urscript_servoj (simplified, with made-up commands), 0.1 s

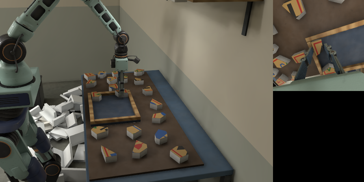R joints -18 39 -6 105 7 37 9, 502 116 66, -1 1 -100, -4 -100 -1, 47. Torso joints 422. Base. Camera 320 -1149 683, 18 88 -44, 98 -20 1
servoj([-0.3070, 0.6762, -0.0982, 1.8262, 0.1282, 0.6524, 0.1656])
rq_move(168)
set_torso([0.422])
set_base([0.000, 0.000, 0.0000])

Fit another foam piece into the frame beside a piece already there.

servoj([-0.3109, 0.6517, -0.1017, 1.8249, 0.1245, 0.6773, 0.1700])
